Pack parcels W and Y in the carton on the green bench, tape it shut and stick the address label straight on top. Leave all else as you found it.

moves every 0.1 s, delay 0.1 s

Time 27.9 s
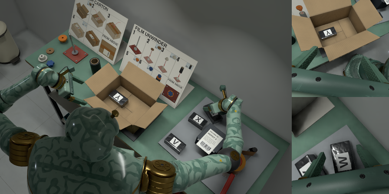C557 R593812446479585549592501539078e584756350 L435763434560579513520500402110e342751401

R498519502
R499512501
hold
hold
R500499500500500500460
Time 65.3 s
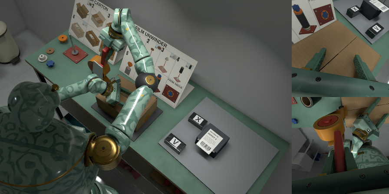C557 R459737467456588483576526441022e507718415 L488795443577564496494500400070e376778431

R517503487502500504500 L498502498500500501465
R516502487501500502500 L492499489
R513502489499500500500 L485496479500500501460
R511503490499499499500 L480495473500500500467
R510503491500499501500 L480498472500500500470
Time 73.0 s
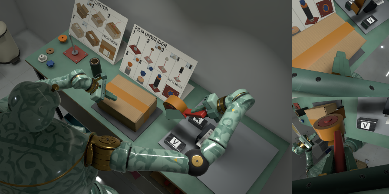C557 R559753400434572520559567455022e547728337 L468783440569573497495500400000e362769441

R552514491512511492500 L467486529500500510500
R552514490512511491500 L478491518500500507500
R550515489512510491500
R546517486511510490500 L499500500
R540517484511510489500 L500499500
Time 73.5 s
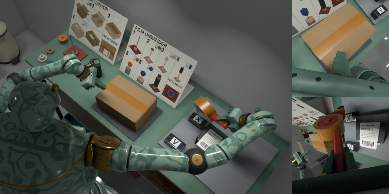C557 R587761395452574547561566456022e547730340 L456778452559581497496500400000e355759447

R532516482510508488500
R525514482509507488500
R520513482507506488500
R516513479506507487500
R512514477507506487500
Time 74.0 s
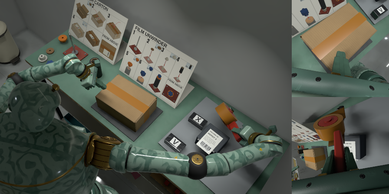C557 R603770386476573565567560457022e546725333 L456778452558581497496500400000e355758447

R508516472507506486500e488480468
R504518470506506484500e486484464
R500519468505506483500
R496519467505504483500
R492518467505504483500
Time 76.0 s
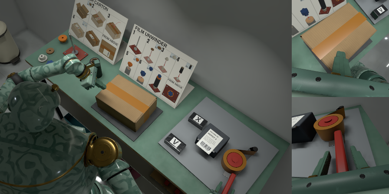C557 R598816342552541575582500443050e511752285 L456778452559581497496500400000e355758447

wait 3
R500500499
hold
R500500499
hold
hold
R499476498
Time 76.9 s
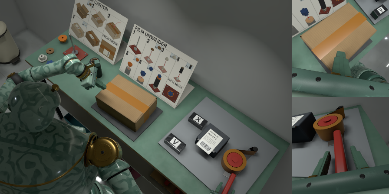C557 R598817341552541575582500443050e511752285 L456778452558581497496500400000e356759447

R496455497501500501500
R491453498505502505500
R489463502511505509500
R488474504514507512500
R488482504514507512500
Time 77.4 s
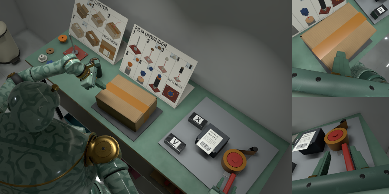C557 R594798341553538576578513439050e508740280 L456778452559581497496500400000e356758447

R488485505514507512500
R489487505514507512500
R489487505514507512500e491496495
R488487504514507512500e494490496
R488487505514507512500e497483497
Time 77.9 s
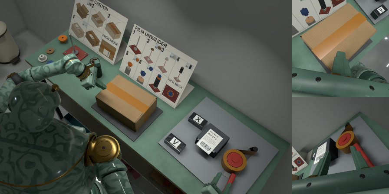C557 R588791344555530578564545437050e502736276 L456778452558581497496500400000e356759447

R488488505513508512500e498481498
R489489506513507512500e501482500
R488490507513507512500e500483500
R488491508513507512500e501484501
R488492509513508512497e501486501
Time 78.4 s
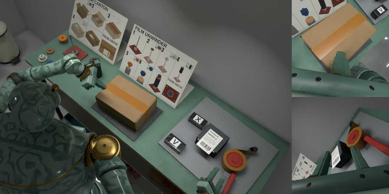C557 R582785347560524577542572444050e501727275 L456778452558581497496500400000e356759447

R488492511513508513500e501489501
R487494512512507513500e499492500
R486497513512507513500e501494501
R485499517512507514495e507491504
R485503522510507514500e514492508
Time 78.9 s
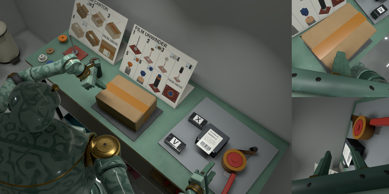C557 R574782355565522573513591461042e502721276 L456778452558581497496500400000e356758447

R485507526509508515495e523490514
R483511530509508516500e532490521
R483517533508507516497e540493528
R488528531506506513500e547504536
R495534526504504510500e544513538
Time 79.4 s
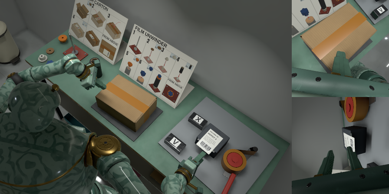C557 R567788369567528569486596475034e515717284 L456778452559581497496500400000e356759447

R498524516502502506500e527512526
R499508506e510504511
Re502500503
hold
R501502501
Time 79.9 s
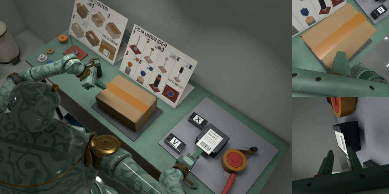C557 R566796374567531567478595478034e527721295 L455778452559581497496500400000e356758447

R508511510e515505518
R514519520e528508537
R518517524e526508538
R517510521500500500500e518505530
R510504511
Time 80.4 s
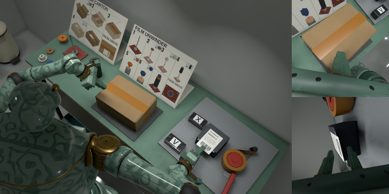C557 R573803382567531568478595478034e536723306 L456778452558581497496500400000e356759447

R503501503
hold
R500499499500500500466
hold
hold
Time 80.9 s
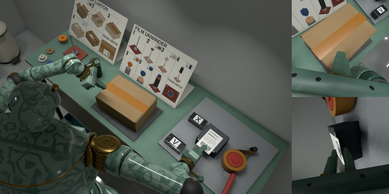C557 R574804384567531568478595478004e538724310 L456778452558581497496500400000e356759447

hold
hold
hold
hold
R501497501
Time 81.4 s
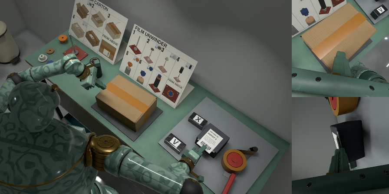C557 R575802384567528568480596480000e538724310 L455778452559581497496500400000e356759447

R503488503
R507476507
R510468511
R510459512
R508454514500498500500
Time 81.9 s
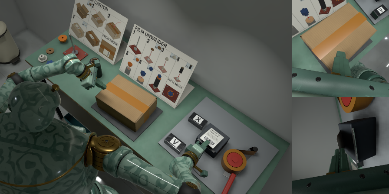C557 R578792388567531568478595478000e535719306 L456778452558581497496500400000e356759447

R498460520500492499500
R487472526500485498500e494494493
R480483529501482497500e498504496
R477491529501481497500e501509498
R474495529501480498500e503512501
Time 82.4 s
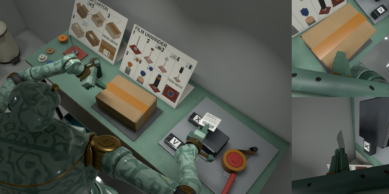C557 R573776400552529580486596474000e531713302 L456778452558581497496500400000e356758447

R474495528501480498500e503514500
R472495528500480498500e503517500
R470495527500480498500e503521500
R469496525500479498500e504519502
R469496524500480498500
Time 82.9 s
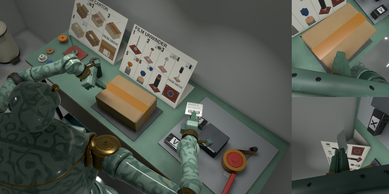C557 R559773415521527594500596472000e533721302 L456778452558581497496500400000e356759447

R467497523500481499500
R464498522500480499500
R461499521499479499500
R459499519499480500500
R457499517499480500500
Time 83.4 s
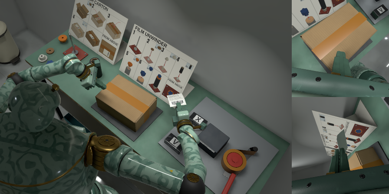C557 R541772427488528595513595473000e539718312 L456778452558581497496500400000e356759447

R455500515499480500500
R453501512498480500500
R450501511498480501500
R447502508497480501500
R444503506497480501500
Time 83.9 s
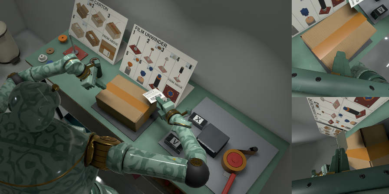C557 R514773435452531582522595477000e544719327 L456778452558581497496500400000e356759447

R441504504497480501500
R440504502496481502500
R441503501496482502500
R447503501497484501500
R467502501498490500500
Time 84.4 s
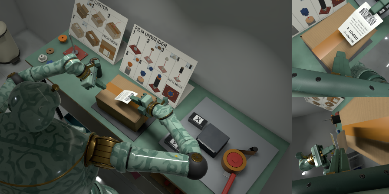C557 R486775437429533562526594479000e547733336 L456778452558581497496500400000e356759447

R487501500
hold
hold
R502515500
R503529500
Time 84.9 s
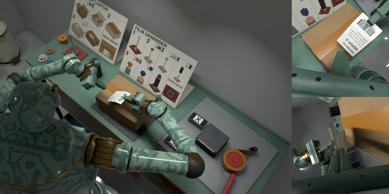C557 R480776437425534557528594480000e546741339 L456778452558581497496500400000e356759447

R503531499500501500500
R503524498 L502502499
R502521497e498507501 L511513495
R502519498 L521526491
R502512499500500500500 L524532491
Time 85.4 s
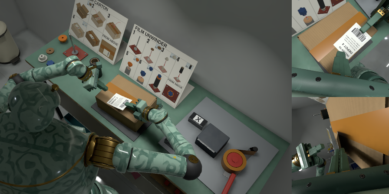C557 R482790436426534557527594479000e545747340 L459782451559581497496500400000e357760447

L520532492
L511527495
L504522498
L500513500
hold
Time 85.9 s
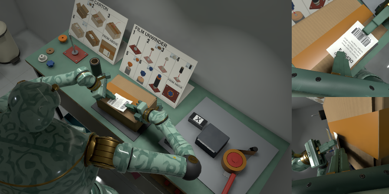C557 R482792436426534557527594479000e544749340 L466796448559581497496500400000e363767442

hold
R500500500500500500514
hold
hold
hold
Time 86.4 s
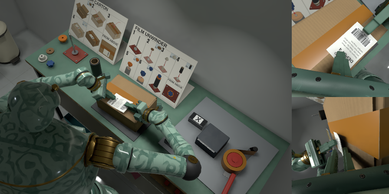C557 R482792436426534558527594480014e544749340 L466796448559581497496500400000e363767442

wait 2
R503499498
R518497487499500500503
R533494475499500500524 L500502499500500501510
R537483471 L505493496500497501509e507500499
R537477472500500500523 L511484492500492500522e513496500
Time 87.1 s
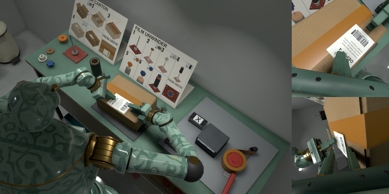C557 R490790430426535557527594479038e546734335 L466796448559581498496500400010e364768442

R535468475 L518485487500488500500e517492501
R531467477 L520494484500486500528e520490501
R519478486 L521501483500485500500e522491499
R507492495 L519504485500486500500e521492498
L513511490500491500500e512495499
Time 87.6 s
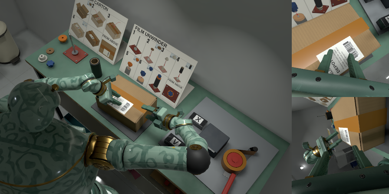C557 R504777419426535558528594479060e544710333 L474792441558581510517500401038e372764442

L505515496e503497501
L500511500e499499501
R499499499 Le498500501
hold
hold
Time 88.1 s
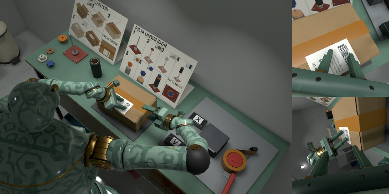C557 R505777419426534557527594479060e544710333 L478796438557581514524500403038e375762442

hold
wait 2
R499500501
hold
hold
R500500500
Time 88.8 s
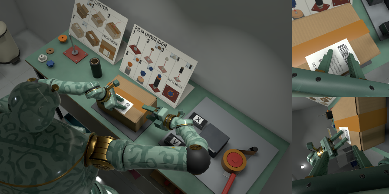C557 R505777419426534557527594479060e544710333 L478796438557581514524500403038e375762442

hold
L496493501500500501503e497490505
L490474503e493468516
L480461505500500500509e482459521
L466464508
L456470510500500500510
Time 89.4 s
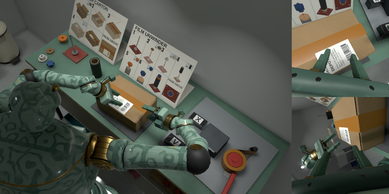C557 R505777419425534557527594479060e544710333 L472786440557581515525500403050e372752447

L453473512
L464480509
L482489504
hold
hold
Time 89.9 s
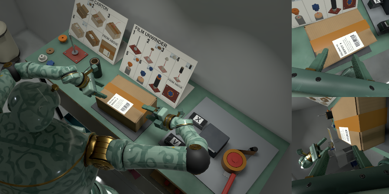C557 R505777419426534557527594479060e544710333 L455776445557581515525500403060e355745452

hold
hold
hold
hold
hold
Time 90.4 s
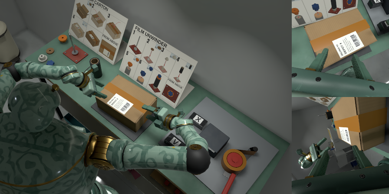C557 R505777419426534557527594479060e544710333 L456776445557581515525500403060e355745452

hold
hold
hold
hold
hold
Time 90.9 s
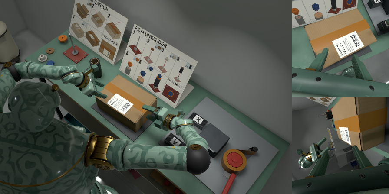C557 R505777419426534557527594479060e544710333 L456776445557581515525500403060e355745452

done
